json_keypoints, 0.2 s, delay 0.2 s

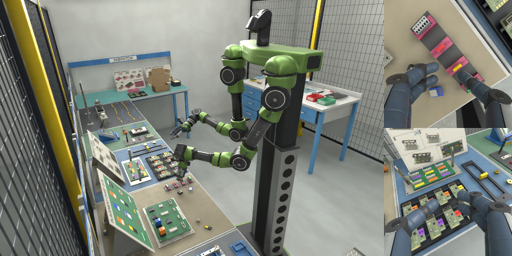R 439 -430 1073, 80 -18 -57, -23 -97 0, 30, tips 0 -24 145, 12 23 146, -12 23 146. L 457 -137 925, 16 -2 -99, -59 -80 -8, 30, tips 0 24 145, 12 -23 147, -12 -23 147. Base. Camera 701 1094 1866, -23 -87 -43, -96 28 -5
{"right": {"points": [343.7, -407.4, 1141.6, 445.0, -405.4, 1072.7, 433.8, -453.7, 1072.6], "thumb": [0.0, -24.0, 145.5], "index": [11.5, 22.7, 146.3], "middle": [-11.5, 22.7, 146.3]}, "left": {"points": [437.1, -133.9, 1043.6, 441.9, -156.8, 923.3, 471.1, -116.8, 927.2], "thumb": [0.0, 23.8, 145.4], "index": [11.5, -22.7, 147.1], "middle": [-11.5, -23.2, 146.8]}, "base": [0.0, 0.0, 0.000]}

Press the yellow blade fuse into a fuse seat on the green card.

{"right": {"points": [343.4, -407.4, 1141.5, 444.9, -405.1, 1072.8, 433.6, -453.8, 1072.6], "thumb": [0.0, -23.8, 145.8], "index": [11.5, 22.8, 147.0], "middle": [-11.5, 22.8, 147.0]}, "left": {"points": [435.6, -151.4, 1033.1, 431.3, -169.2, 911.9, 462.6, -130.6, 915.4], "thumb": [0.0, 23.0, 145.4], "index": [11.5, -22.5, 147.1], "middle": [-11.5, -22.4, 146.8]}}
